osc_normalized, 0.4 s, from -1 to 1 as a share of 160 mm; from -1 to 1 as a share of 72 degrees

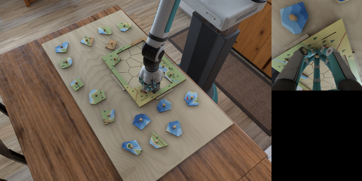R 531 185 43, -1 0 -100, 10 -99 0, 16, tips 0 -14 147, 15 -3 146, 9 14 147, -9 14 148, -15 -3 146. Base. Camera 893 624 907, -28 -45 -85, -83 55 -1

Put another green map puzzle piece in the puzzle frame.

[0.001, 0.005, 0.017, 0.000, 0.000, 0.000, 0.68, 0.000, -0.004, 0.001, 0.001, -0.005, 0.006, 0.003, 0.002, 0.000, -0.001, 0.000, -0.006, 0.000, -0.006, 0.000, 0.000, 0.000, 0.000]
